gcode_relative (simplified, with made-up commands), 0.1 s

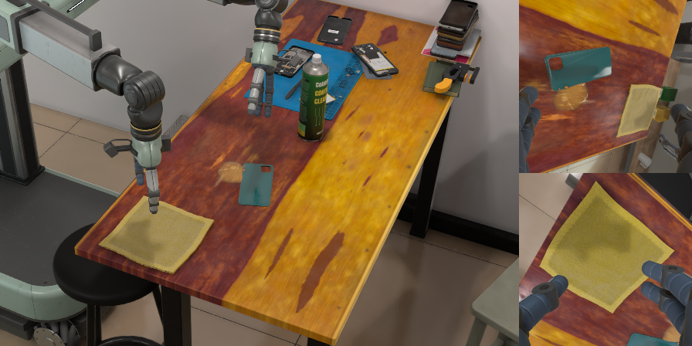R 648 -334 121, -1 0 -100, -65 76 0, 73, tips 0 -46 145, 12 44 147, -12 44 147. L 742 -24 166, 16 -56 -81, 17 -80 58, 126, tips 0 75 145, 12 -74 147, -12 -74 147. Camera 1396 -1474 1254, -32 71 -62, 90 43 3

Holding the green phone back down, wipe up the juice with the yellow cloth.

T1 G91 G1 X1.8 Y1.1 Z-15.5 A0.0 B-0.2 C0.2 S74.1
T2 G91 G1 X6.3 Y-8.7 Z-9.2 A-3.1 B-0.6 C1.0 S126.1
